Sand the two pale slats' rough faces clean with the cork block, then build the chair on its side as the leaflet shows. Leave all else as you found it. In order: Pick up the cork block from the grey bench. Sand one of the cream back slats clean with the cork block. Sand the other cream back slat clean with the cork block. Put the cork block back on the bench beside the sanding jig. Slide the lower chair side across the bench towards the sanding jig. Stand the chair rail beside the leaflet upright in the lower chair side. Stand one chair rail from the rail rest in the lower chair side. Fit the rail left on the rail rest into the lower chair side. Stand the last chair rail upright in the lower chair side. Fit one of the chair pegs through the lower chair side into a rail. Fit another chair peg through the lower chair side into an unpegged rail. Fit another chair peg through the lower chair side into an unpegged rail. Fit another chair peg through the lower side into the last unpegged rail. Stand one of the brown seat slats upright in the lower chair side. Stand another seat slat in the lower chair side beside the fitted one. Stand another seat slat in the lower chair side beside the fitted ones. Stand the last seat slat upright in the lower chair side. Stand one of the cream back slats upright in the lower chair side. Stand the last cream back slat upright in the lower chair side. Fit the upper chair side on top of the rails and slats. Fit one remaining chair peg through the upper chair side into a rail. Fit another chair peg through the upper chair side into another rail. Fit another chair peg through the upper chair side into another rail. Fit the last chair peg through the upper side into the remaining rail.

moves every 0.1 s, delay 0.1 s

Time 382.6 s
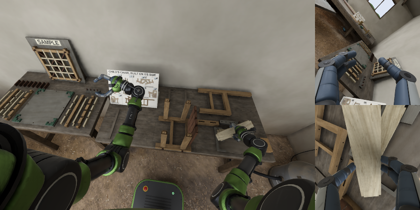C555 R631715346515585551543541419053t500465644i512536646m488536646e567658246 L415641378401516495485432571051t500535645i512466646m488466646e455653284 E508555

R480487518515488486500
R479488517515488486500
R478488516515488486500
R477488515515489486500
R476488515516489485500
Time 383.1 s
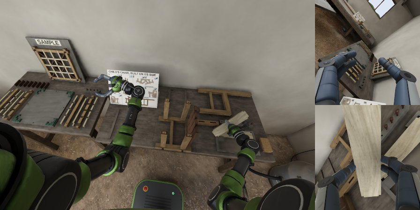C555 R623710355520568571565545438053t500465644i512536646m488536646e564658244 L415641378401516495485432571051t500535645i512466646m488466646e455653284 E508555

R475488514515489485500
R475487513515490485500
R475487512515490485500
R474487512515490484500
R473488512515491484500
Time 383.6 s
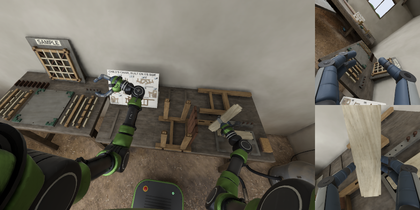C555 R611704362520544588584539461053t500465644i512536646m488536646e563658243 L415641378401516495485432571051t500535645i512466646m488466646e455653284 E508555

R472489512515491484500
R472491511515492483500
R472495511514492483500
R471498512514493482500
R470502512513493482500t500531490
